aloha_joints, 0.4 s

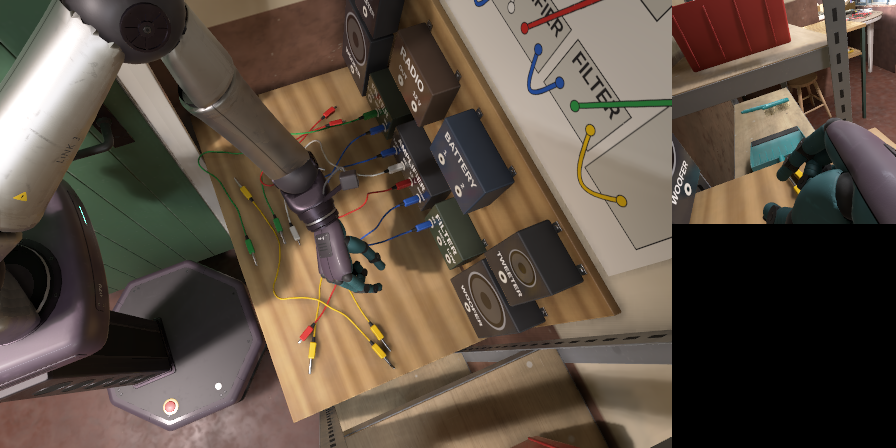R joints -21 65 -16 99 107 -52 39, 552 -142 153, 63 -47 -62, -55 -83 8, 12, tips 14 28 125, 15 66 126, 6 43 74, -10 40 66, -21 39 59. Torso joints 840. Base. Camera 404 -233 892, 15 27 -95, 92 -38 4
[-0.365, 1.130, -0.287, 1.734, 1.870, -0.903, 0.675, 0.12, 0.014, 0.028, 0.125, 0.015, 0.066, 0.126, 0.006, 0.043, 0.074, -0.010, 0.040, 0.066, -0.021, 0.039, 0.059, 0.840, 0.000, 0.000, 0.000]

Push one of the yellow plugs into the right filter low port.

[-0.221, 1.241, -0.162, 1.452, 2.205, -1.135, 0.533, 0.12, 0.015, 0.028, 0.125, 0.015, 0.065, 0.126, 0.006, 0.043, 0.074, -0.010, 0.041, 0.066, -0.021, 0.039, 0.059, 0.840, 0.000, 0.000, 0.000]
